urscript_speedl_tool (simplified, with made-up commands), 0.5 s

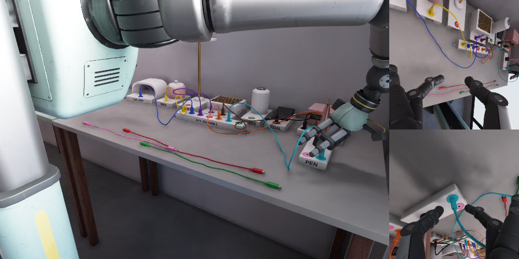R 383 332 651, -30 92 25, -85 -14 -51, 41, tips 0 -30 145, 23 103 129, 0 29 147, -23 102 130. L -275 158 1056, 56 83 1, 73 -48 -48, 40, tips 0 30 145, 23 -103 129, 0 -27 146, -23 -101 131. Base. Camera 1180, 0 39 92, 100 1 0

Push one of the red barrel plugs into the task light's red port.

right: speedl(in_tool([-0.010, -0.013, -0.167, 0.00, 0.00, 0.00]), a=5)
right: rq_move(174)
right: set_thumb([0.000, 0.000, 0.000])
right: set_index([0.000, 0.000, 0.000])
right: set_middle([0.000, 0.000, 0.000])
right: set_ring([0.000, 0.000, 0.000])
left: speedl(in_tool([0.000, 0.000, 0.000, 0.00, 0.00, 0.00]), a=5)
left: rq_move(173)
left: set_thumb([0.000, 0.000, 0.000])
left: set_index([0.000, 0.000, 0.000])
left: set_middle([0.000, 0.000, 0.000])
left: set_ring([0.000, 0.000, 0.000])
set_base([0.000, 0.000, 0.000])
